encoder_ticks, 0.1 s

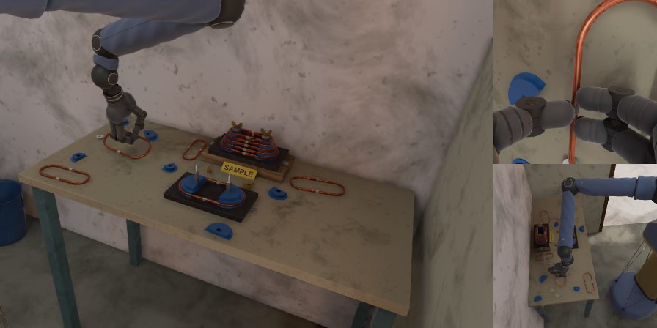R joints 81 42 -110 103 -64 -36 -3, 782 -288 52, 36 -18 -92, -81 44 -40, 0, tips 0 -12 158, 15 10 159, -15 10 159. Torso joints 841. Base. Camera -435 -689 702, 86 0 -51, 5 -99 9
2973,2527,796,3225,1315,1638,2019,0,0,-12,158,15,10,159,-15,10,159,841,0,0,2048

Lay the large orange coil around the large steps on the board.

2998,2582,800,3287,1291,1631,2016,0,0,2,148,15,-3,152,-15,-4,152,841,0,0,2047
